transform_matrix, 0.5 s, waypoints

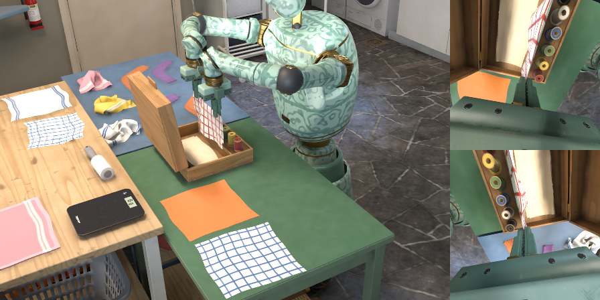R 514 -70 1013, 2 1 -100, 100 1 2, 2. L 521 107 1010, -2 0 -100, -100 -1 2, 2. Base. Camera 1287 1752 1966, -37 -77 -52, -89 46 -5
right matrix: -0.009 1.000 0.018 0.514 1.000 0.009 0.010 -0.070 0.010 0.018 -1.000 1.013; gripper: 0.002
left matrix: 0.012 -1.000 -0.017 0.521 -1.000 -0.012 -0.003 0.107 0.003 0.017 -1.000 1.010; gripper: 0.002
base: 0.000 0.000 0.000

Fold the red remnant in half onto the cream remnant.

right matrix: -0.009 1.000 0.018 0.512 1.000 0.009 0.010 -0.070 0.010 0.018 -1.000 0.997; gripper: 0.003
left matrix: 0.006 -1.000 -0.008 0.517 -1.000 -0.006 0.000 0.107 0.000 0.008 -1.000 0.995; gripper: 0.003
